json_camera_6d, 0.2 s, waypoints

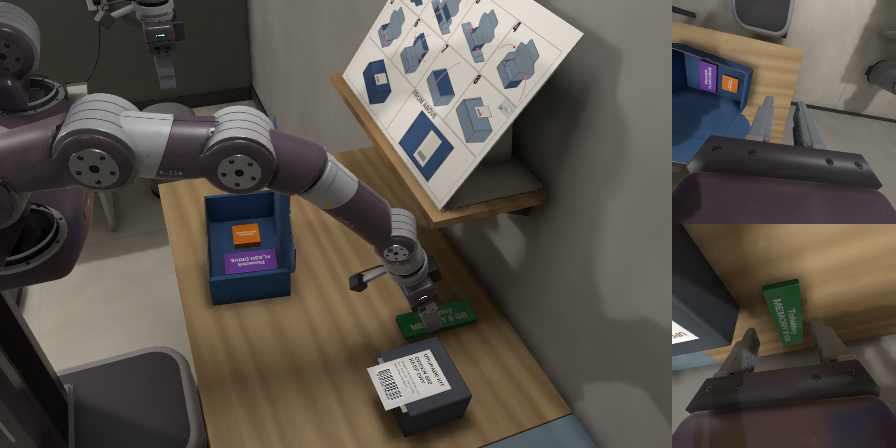R 159 150 978, 31 60 74, -30 -67 68, 74. L -333 -287 1056, -5 72 69, -35 -66 66, 30. Base. Camera 846, 5 -72 -69
{"right": {"position": [0.159, 0.150, 0.978], "rotation": [-0.901, 0.434, 0.031, -0.301, -0.673, 0.675], "gripper": 0.074}, "left": {"position": [-0.333, -0.287, 1.056], "rotation": [-0.935, 0.206, -0.287, -0.349, -0.663, 0.662], "gripper": 0.030}, "base": [0.000, 0.000, 0.000]}

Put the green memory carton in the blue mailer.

{"right": {"position": [0.161, 0.156, 0.986], "rotation": [-0.904, 0.426, 0.034, -0.294, -0.678, 0.674], "gripper": 0.074}, "left": {"position": [-0.333, -0.287, 1.056], "rotation": [-0.939, 0.202, -0.280, -0.341, -0.665, 0.664], "gripper": 0.030}, "base": [0.000, 0.001, -0.001]}
